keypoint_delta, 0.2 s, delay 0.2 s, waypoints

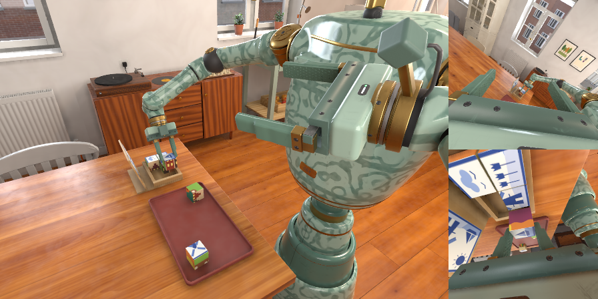R -214 551 831, 28 83 -49, 86 1 50, 44. L 61 117 320, -79 7 62, 57 -30 76, 110. Base. Camera 649, 0 53 85, 100 0 0

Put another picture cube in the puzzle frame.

R498525500513501505495499495 L500500500 B501501500
